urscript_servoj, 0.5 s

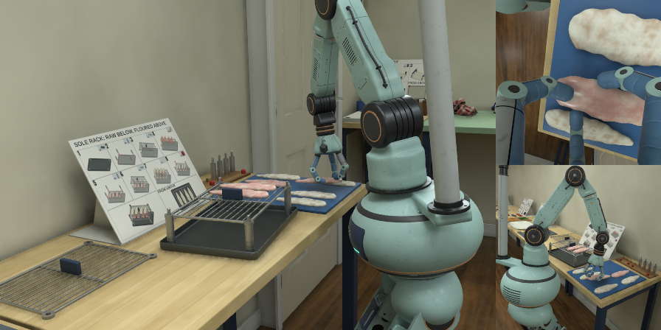R joints 71 24 131 5 32 -29, 71 -317 49, -12 13 -98, 68 -71 -18, 39, tips 0 -15 130, 30 14 137, -30 14 136. Torso joints 286. Base. Camera 360 1325 495, -1 -97 -23, -100 2 -4
servoj([1.2341, 0.4196, 2.2826, 0.0857, 0.5605, -0.5083])
rq_move(186)
set_thumb([0.000, -0.015, 0.130])
set_index([0.030, 0.014, 0.137])
set_middle([-0.030, 0.014, 0.136])
set_torso([0.286])
set_base([0.000, 0.000, 0.0000])

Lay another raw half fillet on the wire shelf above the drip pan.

servoj([0.9152, 0.1353, 2.4017, 0.1107, 0.7101, -0.2537])
rq_move(212)
set_index([0.022, 0.013, 0.134])
set_middle([-0.022, 0.013, 0.134])
